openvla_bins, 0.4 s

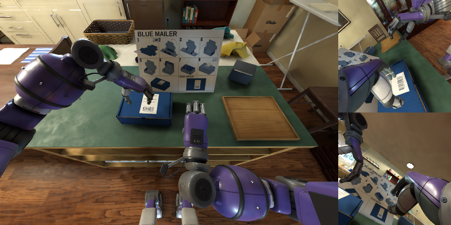R 71 0 401, 9 -42 90, 6 -90 -43, 31, tips 15 24 125, 21 70 125, 4 69 126, -13 70 122. L -125 -46 468, -7 54 84, -99 7 -13, 60, tips 15 -10 124, 21 -86 125, 4 -85 125, -12 -84 122. Base. Head 0 57. Camera 496, 0 -54 -84

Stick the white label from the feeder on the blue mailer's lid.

128 128 128 128 128 128 81 128 128 128 128 128 128 128 128 128 128 128 128 71 113 110 128 128 128 161 128 128 128 128 128 128 128 129 128 128 128 128 128 128 128 128 128
